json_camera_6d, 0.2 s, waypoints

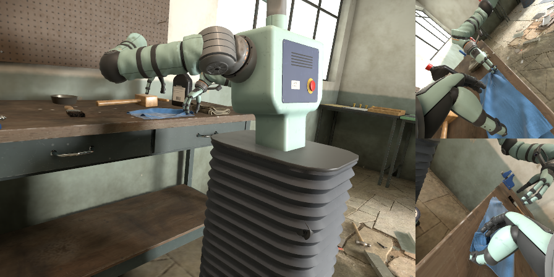R -75 -129 1320, -13 97 19, -70 5 -72, 42, tips 12 12 104, 18 66 105, 3 67 105. L -221 -199 1181, -7 96 26, -60 17 -78, 76, tips 13 5 104, 18 -83 105, 3 -84 105. Base. Camera 1085, 9 -97 -23
{"right": {"position": [-0.075, -0.129, 1.320], "rotation": [0.706, 0.227, -0.671, -0.696, 0.051, -0.716], "gripper": 0.042, "thumb": [0.012, 0.012, 0.104], "index": [0.018, 0.066, 0.105], "middle": [0.003, 0.067, 0.105]}, "left": {"position": [-0.221, -0.199, 1.181], "rotation": [0.793, 0.208, -0.572, -0.605, 0.166, -0.779], "gripper": 0.076, "thumb": [0.013, 0.005, 0.104], "index": [0.018, -0.083, 0.105], "middle": [0.003, -0.084, 0.105]}, "base": [0.000, 0.000, 0.000]}

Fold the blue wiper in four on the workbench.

{"right": {"position": [-0.072, -0.148, 1.316], "rotation": [0.706, 0.227, -0.670, -0.696, 0.052, -0.716], "gripper": 0.042, "thumb": [0.012, 0.012, 0.104], "index": [0.018, 0.067, 0.105], "middle": [0.004, 0.067, 0.105]}, "left": {"position": [-0.221, -0.199, 1.181], "rotation": [0.793, 0.208, -0.572, -0.605, 0.166, -0.779], "gripper": 0.076, "thumb": [0.013, 0.005, 0.104], "index": [0.018, -0.083, 0.105], "middle": [0.004, -0.084, 0.105]}, "base": [0.000, 0.000, 0.000]}
